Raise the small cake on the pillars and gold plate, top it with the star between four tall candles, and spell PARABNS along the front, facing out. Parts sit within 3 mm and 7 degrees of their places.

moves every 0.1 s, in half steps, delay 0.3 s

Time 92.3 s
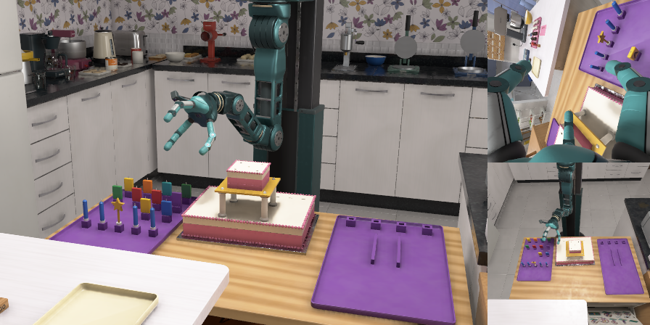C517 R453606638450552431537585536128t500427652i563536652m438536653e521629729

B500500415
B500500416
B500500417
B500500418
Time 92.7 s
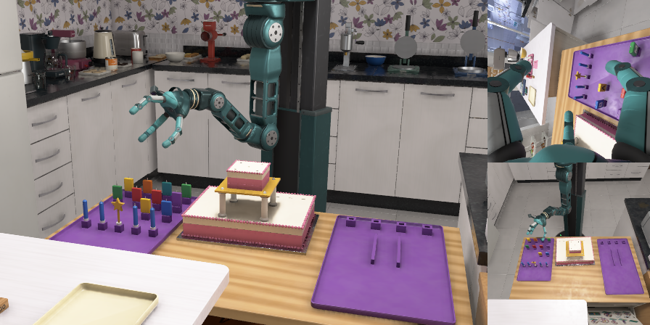C517 R429606660434552445545585526128t500427652i563536652m438536653e517629732

B500500420
B500500422
B500500426
B500500430
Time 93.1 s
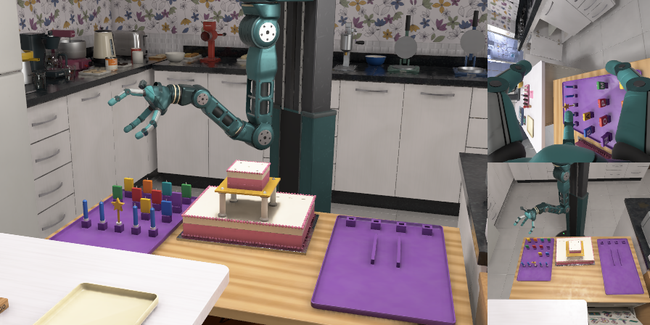C517 R411606688423552463550585514128t500427652i563536652m438536653e514629735

B500500436
B500500441
B500500447
B500500452
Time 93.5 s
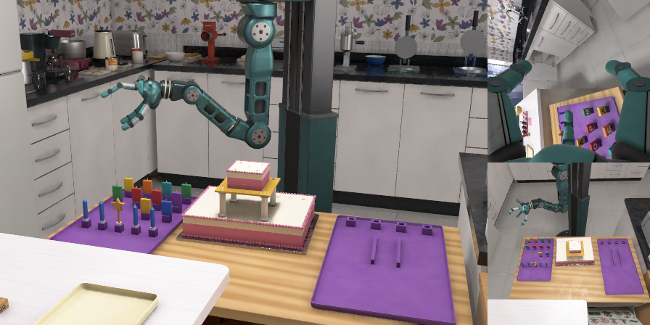C517 R401606715416552481552585503128t500427652i563536652m438536653e512629739

B500500459
R502500499 B500500467
R500500497 B500500474
B500500481
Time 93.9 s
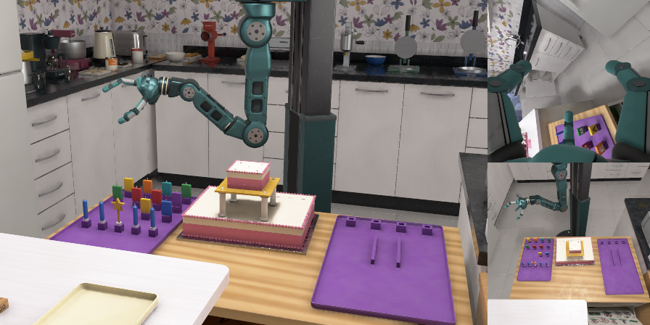C517 R399606734415552493552585495128t500427652i563536652m438536653e511629741

B500500489
hold
hold
R505504486t500503500i499499500m501500500 B500500500
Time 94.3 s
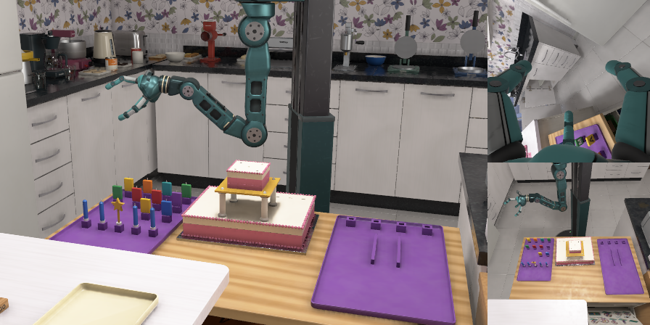C517 R398606744414552500551585491128t500427652i563536652m438536653e511629743

R510508470502500499500t500510500i494496500m505497500
R519514443502498496500t500514500i489494500m510494500
R526520419503496490500t500510500i489494500m510494500
R529524404505496484500t500505500i489494500m510494500
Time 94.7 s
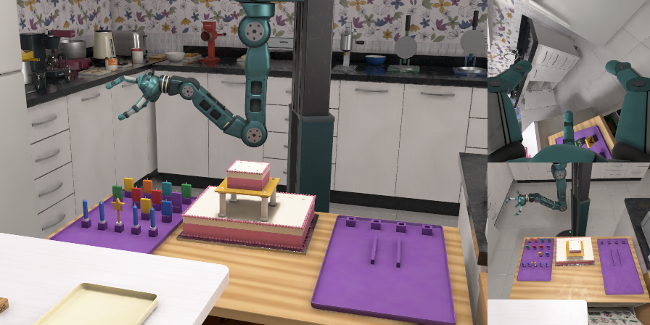C517 R399607743414552501551585491126t500429652i562536652m438536653e512629743

R530526398507494477500t500502500i489494500m510494500
R529526397509492473500t500504500i489494500m510494500
R531526396509490473500t500506500i490494500m510494500
R531526396509490473500t500508500i490494500m510494500
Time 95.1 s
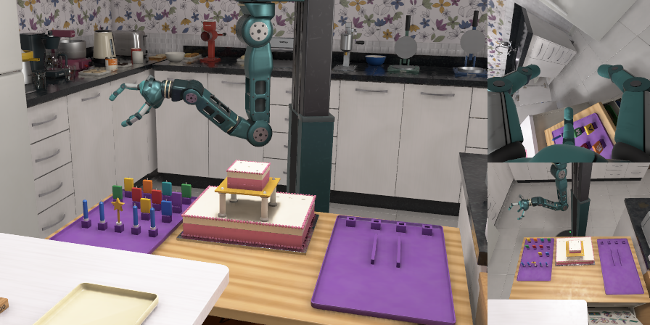C517 R405611726419559501559581495098t500441652i549528652m450529653e512629744

R532526397509490473500t500508500i490494500m510494500
R532526397508490471500t500511500i490494500m511494500
R529526397506488472500t500512500i490494500m511494500
R529526397506488472500t500512500i490494500m511494500
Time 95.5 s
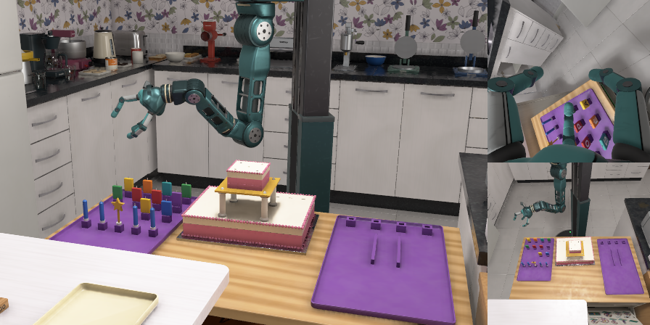C517 R411617706431572501572569503077t500447652i538522652m461522653e504628738

R532526397505488471500t500512500i496498500m505497500
R532526397504488472500t500512500i496497500m505497500
R529526397504488472500i499500500m501499500
R529526397504488472500t500507497i487493495m513492495
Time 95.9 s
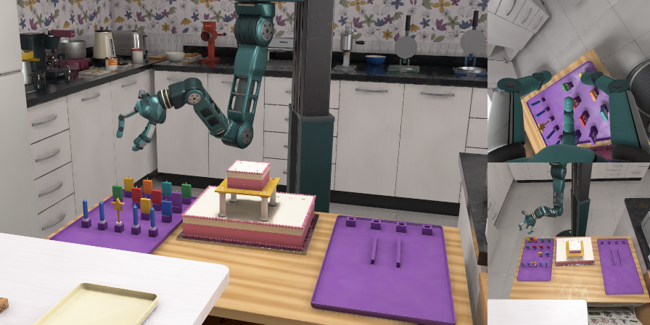C517 R419624681449586501585551514046t500463652i524514653m475514653e494624721

R529526397504488472500t500501500i498499500m502499500
R530528398502486473500t500503499i496498498m504497498
R532526397500486474500t500514495i486492493m514492492
R530526398500488474500t500502501i503502501m497502501
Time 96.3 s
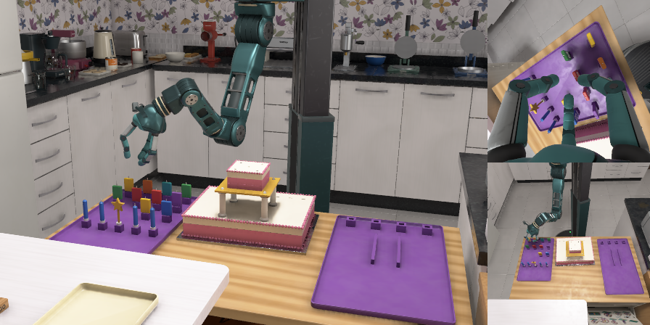C517 R426630659468595501592531524027t500475651i518510651m483510651e489618707

R529526397499488473500t500503500i496498499m503498499
R530528398499488476500t500493504i510506505m490506505
R528526402498490481500t500496502
R524522416499494488500
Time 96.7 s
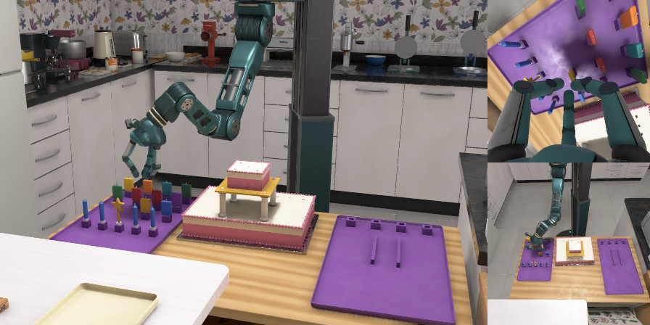C517 R434636636487599501594512533016t500481650i513508649m487508649e485608693

R520516434498496494500
R514512456
R508508474
R503504488
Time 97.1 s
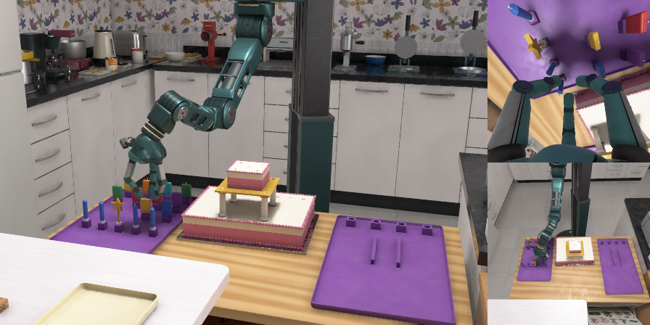C517 R440641619499600501592500538029t500477653i520511652m480511652e483598683

R501500494
hold
hold
hold
